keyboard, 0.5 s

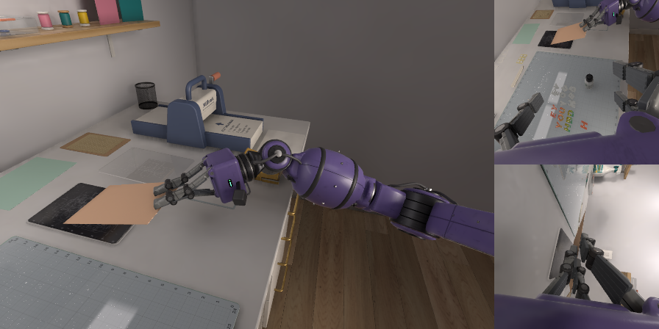R -161 356 439, -92 22 -33, -26 -96 8, 0. L -202 215 50, -6 67 74, 99 -3 11, 128. Camera 433, 1 53 85, 100 -3 0

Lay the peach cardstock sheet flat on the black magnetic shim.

R> a84 f8 w27 l1
